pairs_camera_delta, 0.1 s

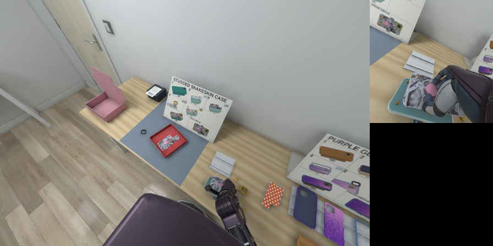R 175 314 644, -17 48 86, 73 -53 44, 11, tips 14 23 90, 15 54 92, 6 38 52, -8 36 47, -19 35 43. Base. Camera 771, 0 -60 -80

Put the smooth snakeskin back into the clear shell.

position x=-3 y=+9 z=-1 rotation rx=-0.5 ry=+2.9 rz=+3.5 grip=-11 thumb thumb_x=+0 thumb_y=+3 thumb_z=-1 index index_x=+1 index_y=-5 index_z=-2 middle middle_x=+0 middle_y=+0 middle_z=+0 ring ring_x=+0 ring_y=+0 ring_z=+0 little little_x=+0 little_y=+0 little_z=+0 | base forward=+0 left=+0 turn_left=+0.0
